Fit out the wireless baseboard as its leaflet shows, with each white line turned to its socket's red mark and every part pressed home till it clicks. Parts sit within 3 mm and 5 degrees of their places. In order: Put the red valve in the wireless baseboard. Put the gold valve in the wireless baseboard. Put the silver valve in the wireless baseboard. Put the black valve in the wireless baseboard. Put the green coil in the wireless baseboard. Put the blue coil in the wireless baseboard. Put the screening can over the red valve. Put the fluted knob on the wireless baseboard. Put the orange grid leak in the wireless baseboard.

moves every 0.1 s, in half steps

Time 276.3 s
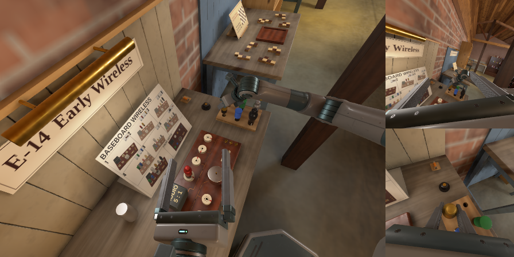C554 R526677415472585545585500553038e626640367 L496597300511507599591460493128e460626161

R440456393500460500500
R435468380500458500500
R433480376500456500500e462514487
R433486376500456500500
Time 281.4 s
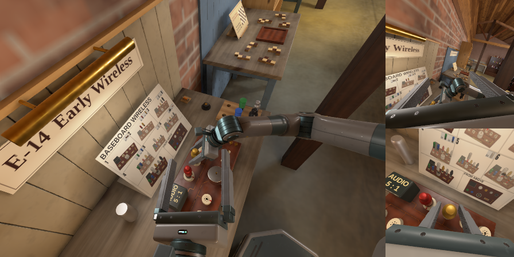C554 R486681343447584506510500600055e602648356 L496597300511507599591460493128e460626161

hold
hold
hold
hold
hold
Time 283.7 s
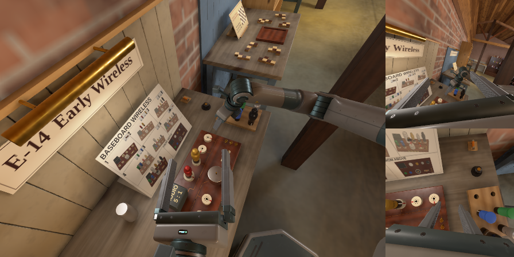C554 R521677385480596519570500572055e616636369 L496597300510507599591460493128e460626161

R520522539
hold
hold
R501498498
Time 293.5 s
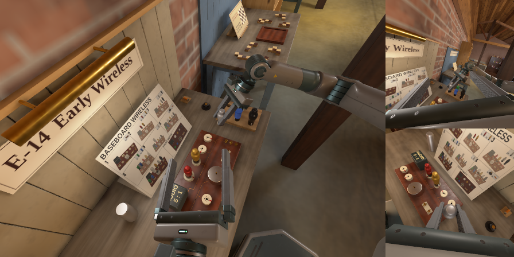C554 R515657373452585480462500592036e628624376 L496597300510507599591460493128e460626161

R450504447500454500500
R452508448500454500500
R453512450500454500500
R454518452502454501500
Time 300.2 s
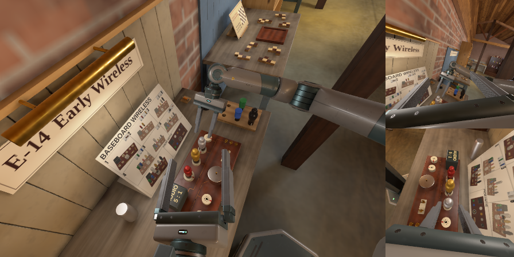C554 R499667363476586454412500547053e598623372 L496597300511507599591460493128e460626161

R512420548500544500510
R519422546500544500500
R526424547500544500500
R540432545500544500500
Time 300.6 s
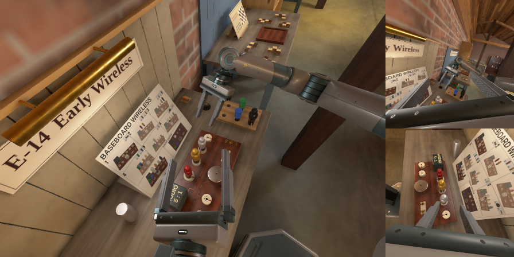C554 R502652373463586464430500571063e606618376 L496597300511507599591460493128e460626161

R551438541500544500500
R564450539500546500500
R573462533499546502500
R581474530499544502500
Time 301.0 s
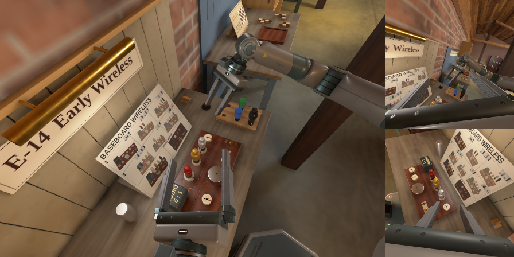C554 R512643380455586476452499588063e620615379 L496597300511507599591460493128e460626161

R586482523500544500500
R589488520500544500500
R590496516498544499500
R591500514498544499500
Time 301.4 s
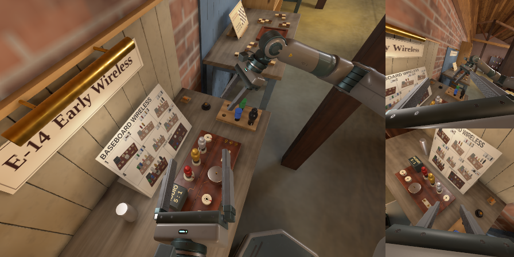C554 R527641384450586489477499597063e640613380 L496597300511507599591460493128e460626161

R591502514498544499500
R591504514500544500500
R592506513500544500500
R591510512500544500500
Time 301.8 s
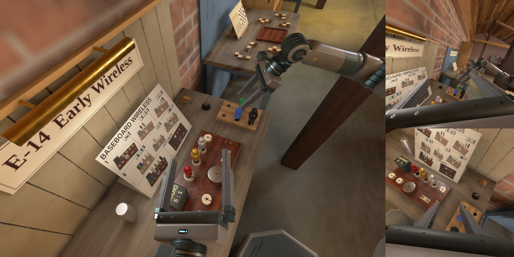C554 R543642387448586503504500600063e659609377 L496597300511507599591460493128e460626161

R591514512500544500500
R588522512500544500500
R586530511500544500500
R579544510498546499500
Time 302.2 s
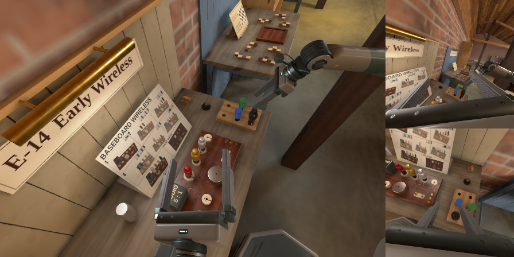C554 R558646389451586516531500595063e675599373 L496597300511507599591460493128e460626161

R572554509498546499500
R558564508498544499500
R543570507500540500500
R526564503500534500500
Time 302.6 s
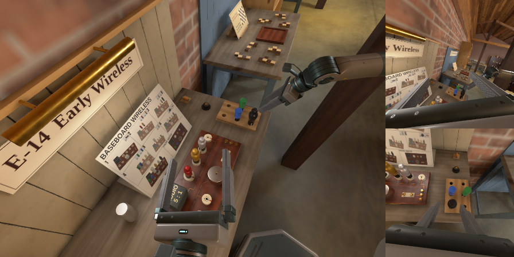C554 R569656391457586528555500583063e683595370 L496597300511507599591460493128e460626161

R516552503501528498500
R507530501
hold
R503500497500502500500
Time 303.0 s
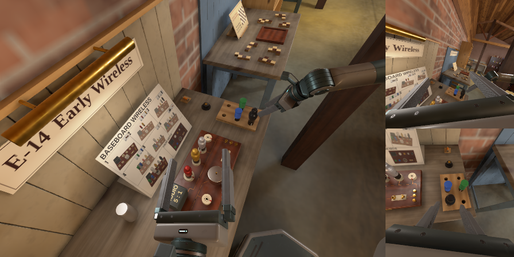C554 R570663392461586533565500576063e682599370 L496597300510507599591460493128e460626161

R503498497
hold
hold
R493514505
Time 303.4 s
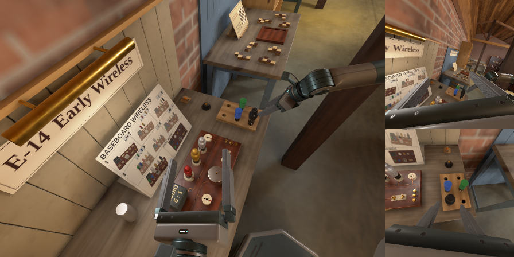C554 R571664392461586533565500576063e682599370 L496597300511507599591460493128e460626161

R484530513
R476550520
R473560524
R471566526
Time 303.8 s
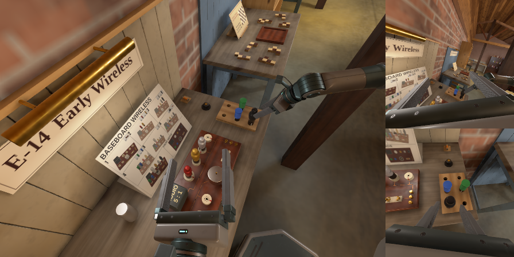C554 R567671395461586533565500576063e678606370 L496597300510507599591460493128e460626161

R471566526
R472560521
R475550518
R482538513
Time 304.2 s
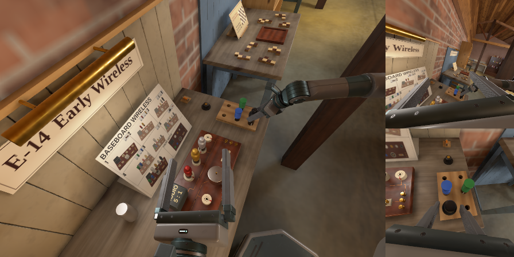C554 R562682399461586533565500576063e673616369 L496597300511507599591460493128e460626161

R488526508
R495512503
hold
hold
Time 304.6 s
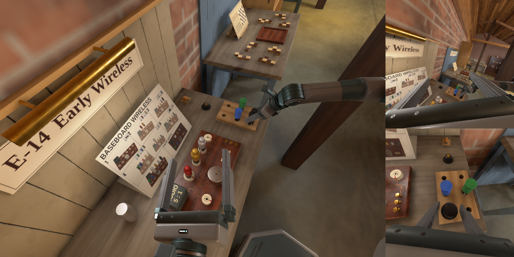C554 R561686401461586533565500576063e671619369 L496597300511507599591460493128e460626161

R501498498
hold
R501498498500500500460
R500498497500500500460
R500498497500500500460
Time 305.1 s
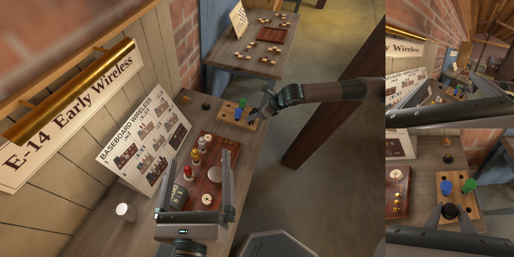C554 R561686401461586533565500576043e671619369 L496597300510507599591460493128e460626161

R500498497500500500490
R501496498500500500490
R501484498500500500490
R501470498
R497446497502496501500
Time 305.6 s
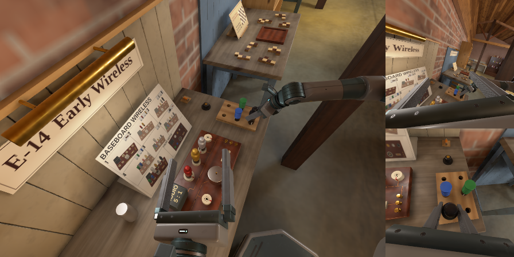C554 R561684401461586533565500576043e671618369 L496597300510507599591460493128e460626161

R494430495500490500500
R481420492500480500500
R464416487500468500500
R446426477500460500500
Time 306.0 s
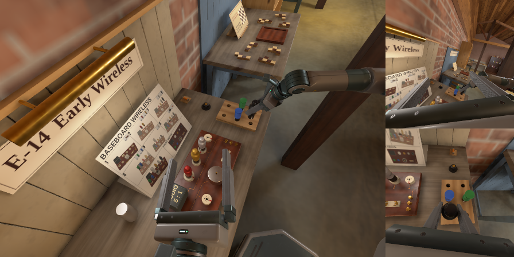C554 R558672400458586529557500582043e671613371 L496597300510507599591460493128e460626161

R431438470500456500500
R419454463500456500500
R412468460500456500500
R410480456500456500500
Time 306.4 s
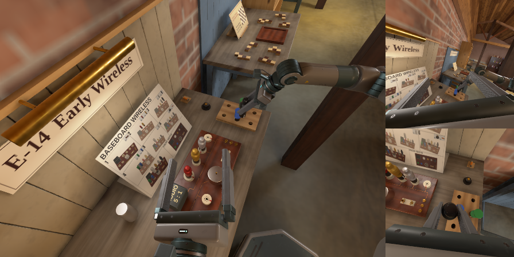C554 R545663395452586517533500594043e661615374 L496597300510507599591460493128e460626161

R413490455500456500500
R414496454500456503500
R416500455500458503500
R418504455499458502500
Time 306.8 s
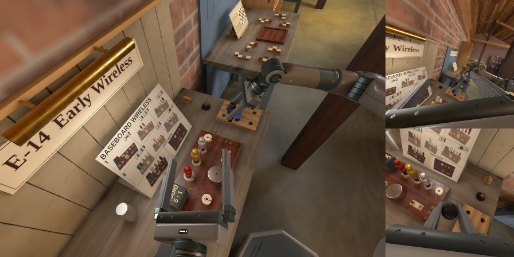C554 R527662387449586502505500600043e647620376 L496597300510507599591460493128e460626161

R420504456500458500500
R423506456500456500500
R426508455502456501500
R430512456502456501500
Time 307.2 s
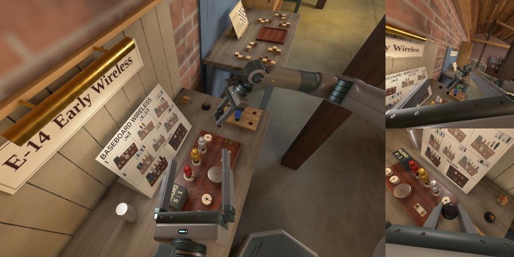C554 R514664379450586488478500598043e632624376 L496597300510507599591460493128e460626161

R434516457502458501500
R442522461500460500500
R451528468500464500500
R468530476500470500500
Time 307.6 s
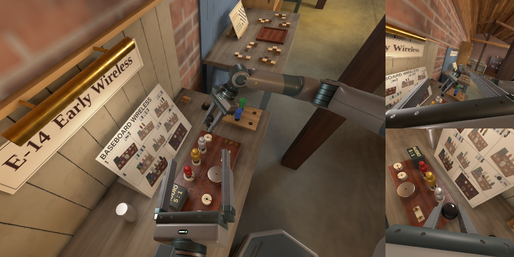C554 R503669373454586477455500590043e618626375 L496597300510507599591460493128e460626161

R484530485500478500500
R496520492
hold
R501500498502498501500
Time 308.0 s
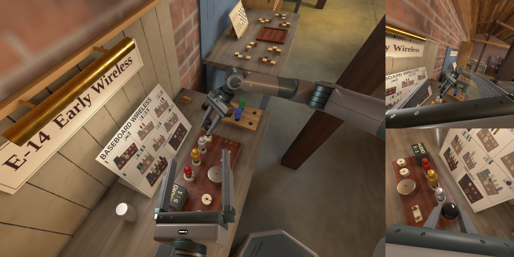C554 R502672372456586474449500586043e614627374 L496597300511507599591460493128e460626161

hold
R501498498
hold
R501506498
R503514500
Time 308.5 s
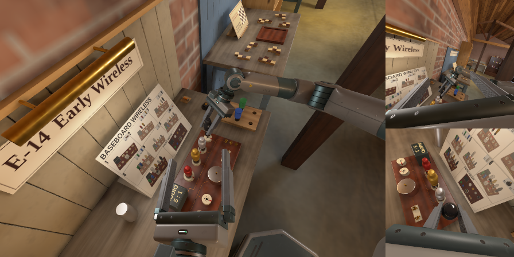C554 R502672372456586474448500586043e614627374 L496597300511507599591460493128e460626161

R504518498
R503516500
R501512498
R501510498
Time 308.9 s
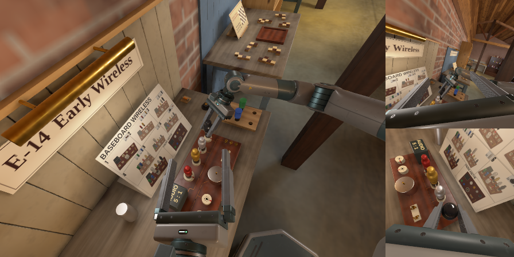C554 R502676372456586474448500586043e615628373 L496597300511507599591460493128e460626161

R501510498
R501508498
hold
hold
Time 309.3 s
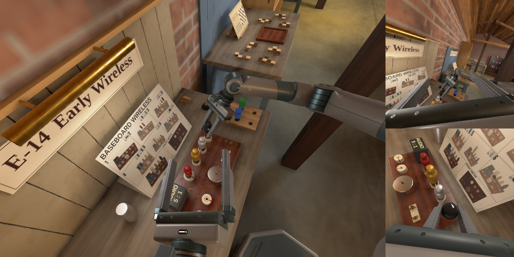C554 R502678372456586474448500586043e615629373 L496597300511507599591460493128e460626161

hold
R503510500
R503520500
R503530500
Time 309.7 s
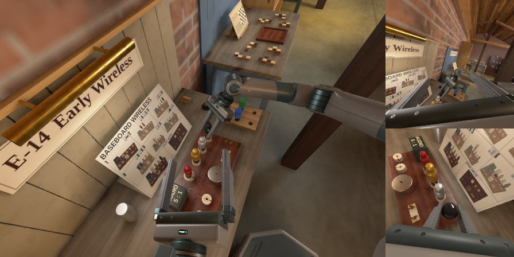C554 R502679372456586474448500586043e615630372 L496597300511507599591460493128e460626161

R501528498
R504528498
R503526500500500497500
R503516500
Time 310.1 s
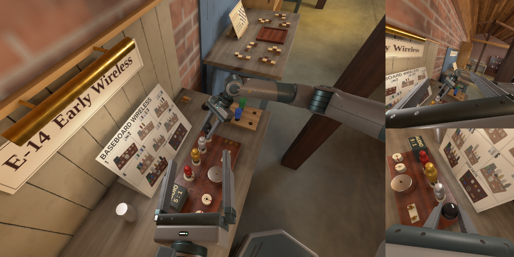C554 R502680372455586474449500586043e614630372 L496597299510507599591460493128e460626161

R504504498
R504496498
R504490498
hold
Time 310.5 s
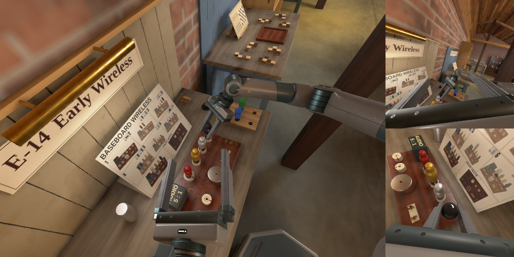C554 R502680372456586474449500586043e615630372 L496597300511507599591460493128e460626161

hold
hold
R503490500498500499517
hold
hold
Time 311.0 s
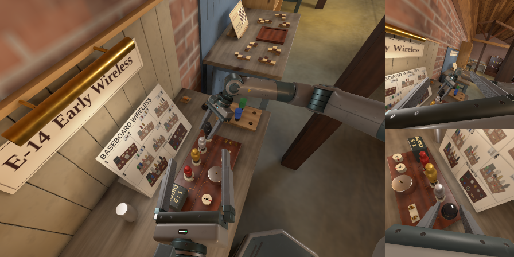C554 R502679372456586474449500586060e615629372 L496597300511507599591460493128e460626161

hold
hold
hold
R503498497
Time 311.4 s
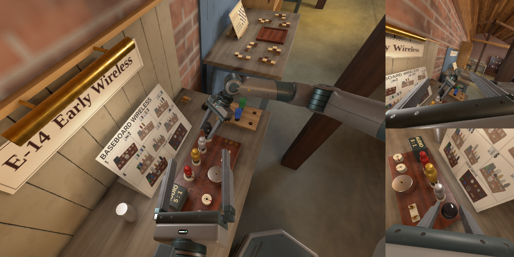C554 R502679372457586473449501586060e614629372 L496597300511507599591460493128e460626161

hold
hold
hold
R512480504500502500500 L491486505
R521460512500506500500 L479470516
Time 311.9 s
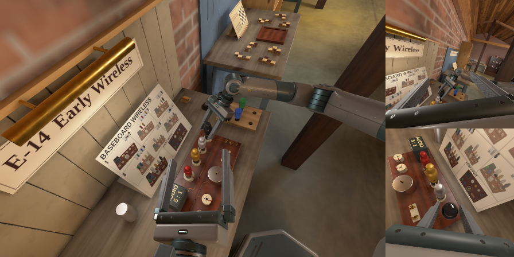C554 R502678372457586473449501586060e615629373 L495596300511507599591460493128e460626161

R529444521502518501500 L465450528
R534444525502528501500 L455436536
R539448531500538500500 L447428540
R544452535500542500500 L446426541
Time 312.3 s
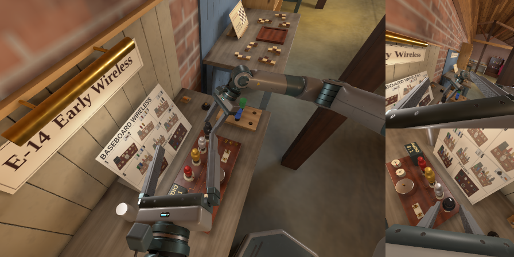C554 R508669377453586481462500592060e622625375 L488587306511507599591460493128e455616166

R547460540499544502500 L446428541e473442540
R550468543499544502500 L449430538
R555478547500544500500 L456440532
R556486548500544500500 L466452524
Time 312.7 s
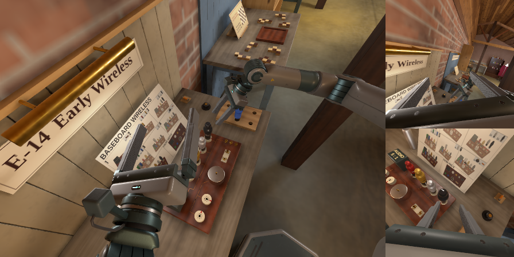C554 R515664383450586492484500599060e633623377 L480577313511507599591460493128e451606172

R556494548500544500500 L480470512
R558498549500544500496
R558504549500544500500
R557508551502544501500 L501498498
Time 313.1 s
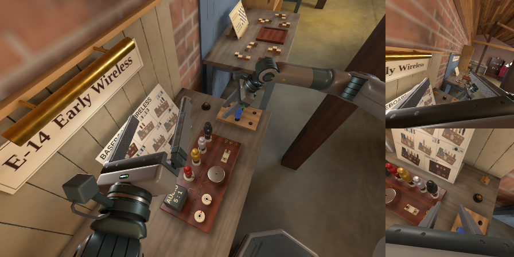C554 R526663393449586507514500599056e643621377 L476572315511507599591460493128e450603174

R556514548502542501500
R558516549500542500500
R556518548500544500500
R556518548500544500500
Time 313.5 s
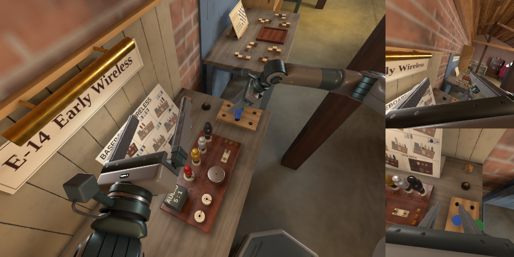C554 R536666402453586520539500592056e651620375 L476572316511507599591460493128e450603174

R556518548501544498500
R559518548501544498500
R559518548503544500500
R559518548502544501500
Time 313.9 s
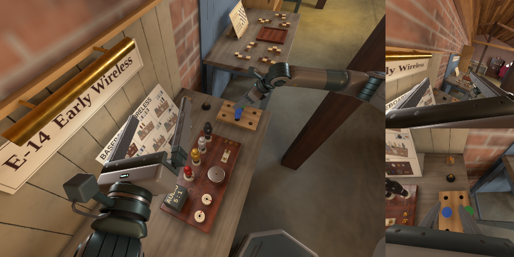C554 R546670411460586532562500578056e657620374 L476572316511507599591460493128e450603174

R558516546502542501500
R553516543500540500500
R546514535501534498500
R537510527501528498500
